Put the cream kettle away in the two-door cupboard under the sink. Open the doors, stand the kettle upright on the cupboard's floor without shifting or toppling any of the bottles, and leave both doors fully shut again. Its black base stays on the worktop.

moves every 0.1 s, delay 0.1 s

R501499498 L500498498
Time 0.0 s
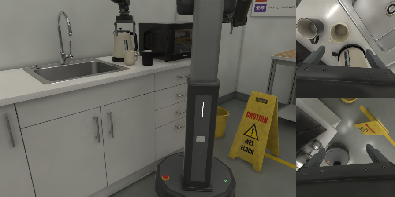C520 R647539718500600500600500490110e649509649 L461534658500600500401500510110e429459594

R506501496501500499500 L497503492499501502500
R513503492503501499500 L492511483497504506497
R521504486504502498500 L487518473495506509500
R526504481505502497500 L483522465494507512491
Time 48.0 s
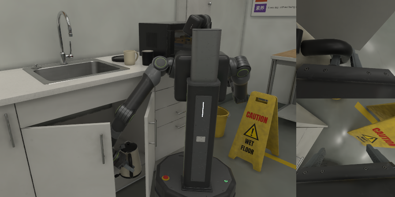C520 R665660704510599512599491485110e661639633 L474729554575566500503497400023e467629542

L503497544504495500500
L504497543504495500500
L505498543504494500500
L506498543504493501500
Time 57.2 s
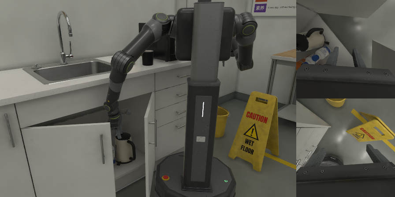C520 R665598704510599512599491485110e661578633 L456672558517598514492515401037e468553526

R501497499
hold
hold
hold
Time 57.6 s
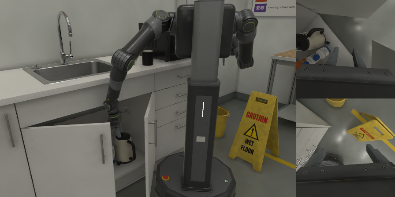C520 R665597704510599512599492485110e661576632 L456670558517598514492515401037e469552527

hold
L499502498500503504497
L497506497501506508500
L495508496501509510500
L494508495501511512500
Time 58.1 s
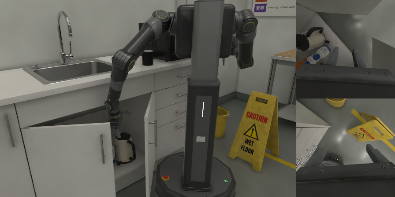C520 R665597704510599512599491485110e661576633 L455671558513598513488515402037e470552526

L494508495502511513500
L494507494502511514500
L495506493502512514500
L496505492502512513500
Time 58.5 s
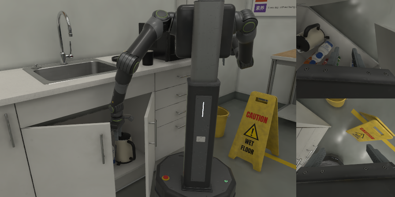C520 R665597704510599512599492485110e661576633 L452675556497599515470513406034e476555524

L497505491502512513500
L499504488503512512497
L503503484504512512500
L506501478504512512497
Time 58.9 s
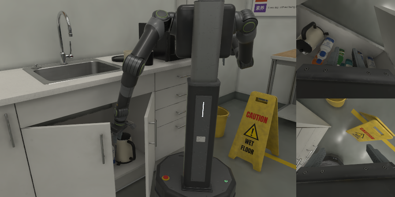C520 R665597704510599512599492485110e661576633 L451678552480596521448508415034e483558522

L513499470505511510500
L520497462506509508500
L525495458506507506500
L525492456505505504500
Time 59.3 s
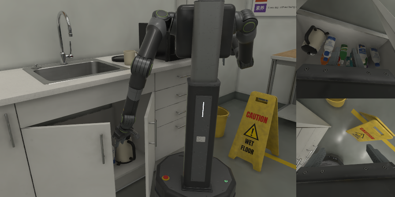C520 R665597704510599512599492485110e661576633 L455678542470590531435505424031e493558518

L523489456504505503500
L522486458503507504500
L529485463504510504500
L537486472506512505500
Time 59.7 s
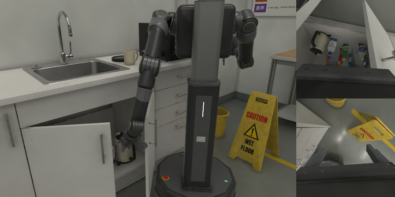C520 R665597704510599512599492485110e661576633 L467673520468585541427505432031e502557515

L544487483507513506500
L549488494507513506500
L549490505508513506500
L547492515510513506500
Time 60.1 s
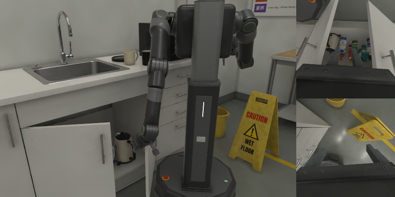C520 R665597704510599512599492485110e661576633 L486667512470578555415504448031e512560515

L542494525511513507500
L537496532511512507500
L526498536510509506500
L514500536508506505500
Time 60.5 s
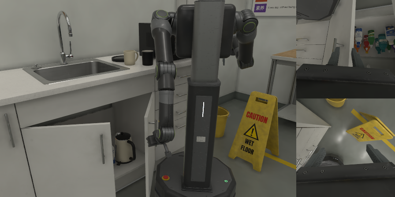C520 R665597704510599512599492485110e661576633 L506664522475565572406501466031e520565519

L502502530
R499499499 L494503522
L492502517500500499500
L494501514
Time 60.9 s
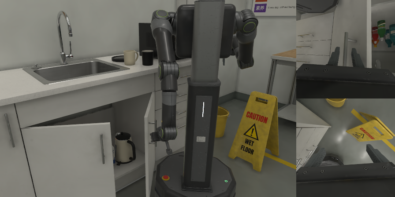C520 R665597704510599512599492485110e661576633 L508664536476559577404499471031e523564518

L497501507
hold
hold
L500500500500500500469
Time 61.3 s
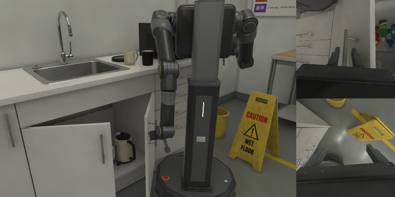C520 R665597704510599512599492485110e661576633 L507665540476559577404500471031e523563517

hold
hold
L499500499
hold
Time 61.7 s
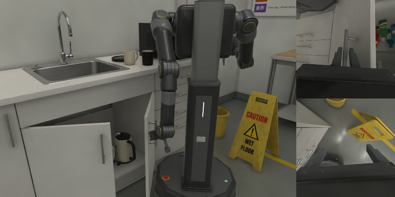C520 R665597704510599512599492485110e661576633 L507665540476559577404500471018e523563517

hold
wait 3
L487500499
L474500500500499500500
L463500503500497500500
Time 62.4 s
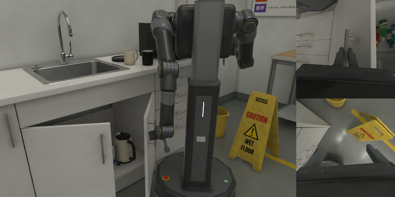C520 R665597704510599512599492485110e661576633 L505665540477559577404500471012e521563517

L458500505
L457500507501497500500
L458500509501496501500
L459500511500496500500
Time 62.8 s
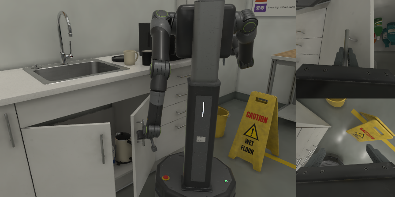C520 R665597704510599512599492485110e661576633 L488665542475559577405500469011e511562517

L459500513500496500500
L460500515
L460500517500497500500
L462500519500497500500
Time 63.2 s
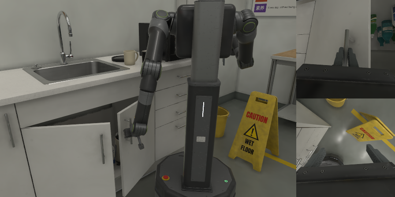C520 R665597704510599512599492485110e661576633 L472665547472559576406500466012e501563519

L463500520500497500500
L465500522501497501500
L468500522501496501500
L473500520
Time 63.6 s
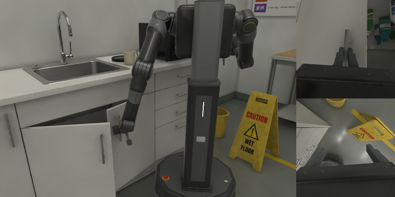C520 R665597704510599512599492485110e661576633 L453665558470559575407500463012e491563522

L478500517500497500500
L484500513
L489500509500498500514
L495500504
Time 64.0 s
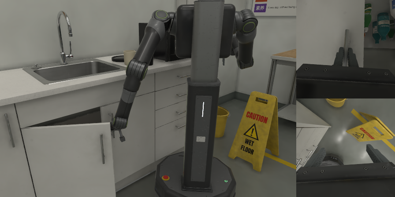C520 R665597704510599512599492485110e661576633 L443665566468559574408500460011e485564526

hold
hold
hold
hold
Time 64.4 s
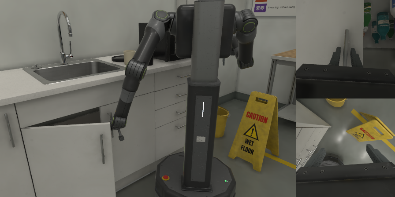C520 R665597704510599512599492485110e661576633 L441665567467559574409500459026e484564526

hold
hold
L504498490
L509497480
L511497476
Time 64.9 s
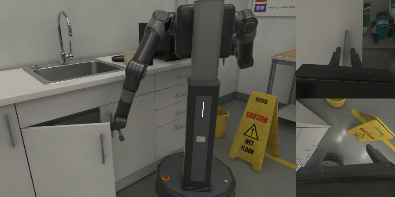C520 R665597704510599512599492485110e661576633 L442664565467559574409500459026e484563526

L513498477500499500500
L521502480502495501500
L528506482503490502503
L526505478502485501500
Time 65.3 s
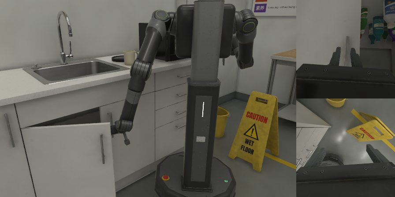C520 R665597704510599512599492485110e661576633 L449664556464558573410500456026e490563523

L520503470502483501500
L514501465502482501500
L511499464501482501500
L509497462500482501500
